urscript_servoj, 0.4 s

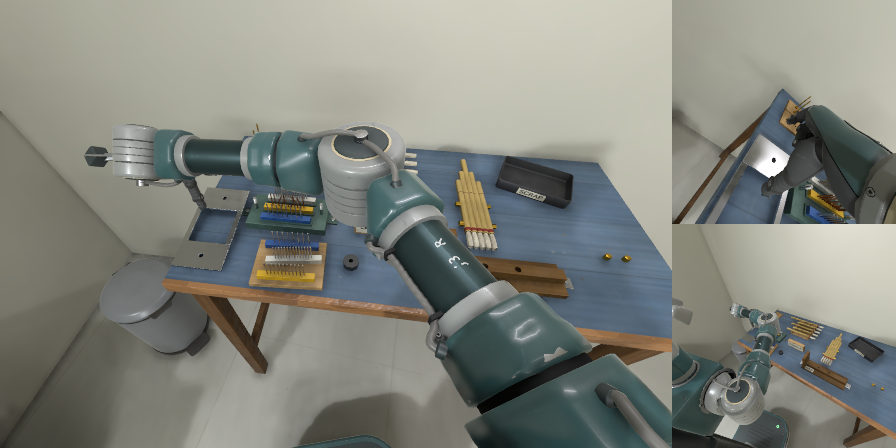R joints 88 -11 -95 60 -136 83 -93, 648 195 75, 15 -8 -99, 97 -19 16, 72, tips 15 -13 123, 15 106 124, 6 44 74, -10 40 66, -22 39 60. Torso joints 577. Base. Head -8 50. Camera 130 -11 513, 63 -9 -77, -14 -99 0
servoj([1.5309, -0.1958, -1.6623, 1.0428, -2.3779, 1.4471, -1.6251])
rq_move(63)
set_thumb([0.015, -0.013, 0.123])
set_index([0.015, 0.106, 0.124])
set_middle([0.006, 0.044, 0.074])
set_ring([-0.010, 0.040, 0.066])
set_little([-0.022, 0.039, 0.060])
set_torso([0.577])
set_base([0.000, 0.000, 0.0000])
set_head([-0.1407, 0.8741])

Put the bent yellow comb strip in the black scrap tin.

servoj([1.5730, -0.1574, -1.6392, 1.1064, -2.3492, 1.4921, -1.6270])
rq_move(125)
set_thumb([0.015, 0.005, 0.124])
set_index([0.015, 0.089, 0.125])
set_middle([0.006, 0.043, 0.075])
set_little([-0.021, 0.039, 0.060])
set_base([0.000, 0.000, 0.0005])
